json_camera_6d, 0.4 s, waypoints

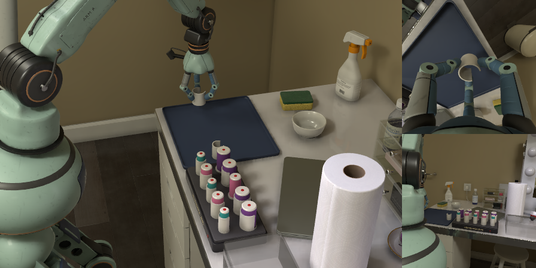R -7 -122 1935, 0 81 59, 80 -35 49, 36, tips 0 -25 146, 23 13 146, -23 13 146. Base. Camera 1101, 0 -81 -58
{"arm": {"position": [-0.007, -0.122, 1.935], "rotation": [-0.601, -0.469, 0.647, 0.799, -0.352, 0.487], "gripper": 0.036, "thumb": [0.000, -0.025, 0.146], "index": [0.023, 0.013, 0.146], "middle": [-0.023, 0.013, 0.146]}, "base": [0.000, 0.000, 0.000]}

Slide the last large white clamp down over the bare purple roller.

{"arm": {"position": [0.011, -0.125, 1.826], "rotation": [-0.608, -0.463, 0.645, 0.794, -0.350, 0.498], "gripper": 0.021, "thumb": [0.000, -0.015, 0.142], "index": [0.011, 0.005, 0.140], "middle": [-0.011, 0.006, 0.141]}, "base": [0.000, 0.000, 0.000]}
